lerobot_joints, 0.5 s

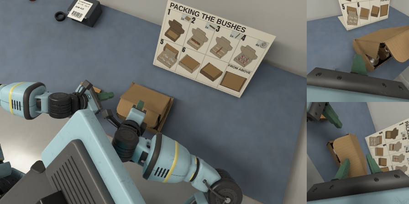R joints 143 29 -75 120 -110 92 6, 515 -50 188, 70 18 -69, 71 -17 68, 50. L joints 146 47 -96 125 -115 54 50, 548 88 116, 65 -45 -61, -63 -77 -10, 0. Torso joints 279. Base. Camera 298 -208 990, 31 14 -94, 40 -92 0
{"right_j1.pos": 143.4, "right_j2.pos": 28.8, "right_j3.pos": -75.5, "right_j4.pos": 119.8, "right_j5.pos": -109.6, "right_j6.pos": 91.8, "right_j7.pos": 5.8, "right_grip.pos": 46, "left_j1.pos": 145.7, "left_j2.pos": 47.0, "left_j3.pos": -96.4, "left_j4.pos": 125.3, "left_j5.pos": -114.8, "left_j6.pos": 53.9, "left_j7.pos": 49.8, "left_grip.pos": 0, "t1.pos": 279.0, "forward.pos": 0.0, "left.pos": 0.0, "turn_left.pos": 0.0}

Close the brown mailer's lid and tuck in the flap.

{"right_j1.pos": 143.3, "right_j2.pos": 28.8, "right_j3.pos": -75.7, "right_j4.pos": 119.7, "right_j5.pos": -110.0, "right_j6.pos": 91.7, "right_j7.pos": 5.7, "right_grip.pos": 46, "left_j1.pos": 142.8, "left_j2.pos": 43.3, "left_j3.pos": -93.0, "left_j4.pos": 102.2, "left_j5.pos": -79.3, "left_j6.pos": 51.5, "left_j7.pos": -2.0, "left_grip.pos": 0, "t1.pos": 278.9, "forward.pos": 0.1, "left.pos": 0.2, "turn_left.pos": 0.0}
